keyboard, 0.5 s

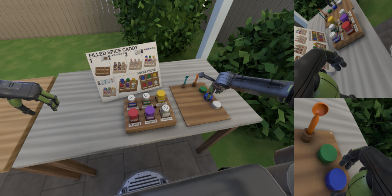R 399 531 475, 1 100 0, 59 0 81, 58, tips 15 10 124, 23 82 125, 6 84 125, -10 40 66, -22 39 60. L -400 360 243, 0 100 -1, -94 0 -35, 61, tips 15 -9 125, 24 -85 126, 6 -85 125, -10 -40 66, -21 -39 60. Base. Head -11 50. Camera 571, 0 77 64, 100 0 0

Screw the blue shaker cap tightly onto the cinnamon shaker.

R> f14 x17 thumb 0 5 0 index 0 -8 0 middle 0 -9 0
